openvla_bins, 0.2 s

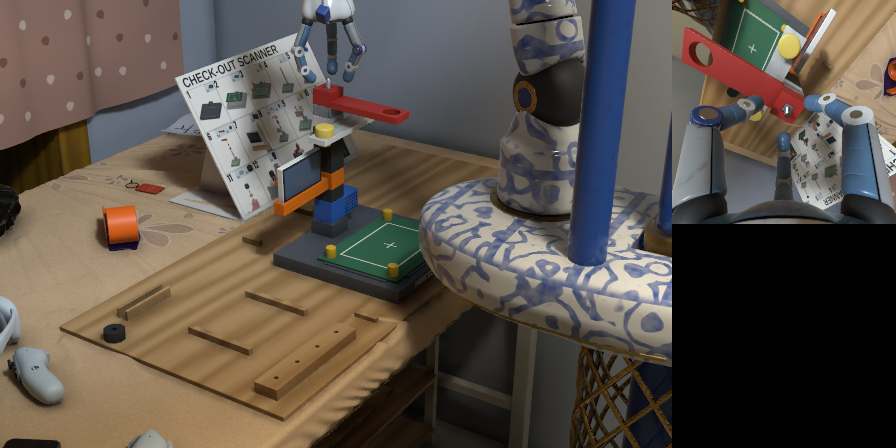R -10 -258 1746, 3 92 39, -82 -19 53, 53, tips 0 -34 146, 30 17 147, -30 17 146. Base. Camera 829, -1 -91 -42

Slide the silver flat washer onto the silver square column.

128 125 127 128 128 128 96 128 128 128 128 128 128 128 128 128 128 128 128
